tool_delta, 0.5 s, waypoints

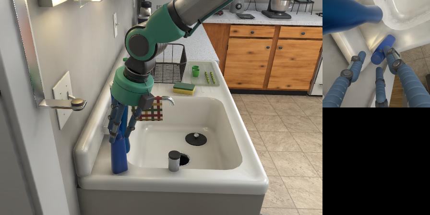R -119 458 679, -30 94 13, 93 26 27, 47. Camera 603, 1 48 88, 100 -2 0

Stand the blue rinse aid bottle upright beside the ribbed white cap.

R500500500500500500474
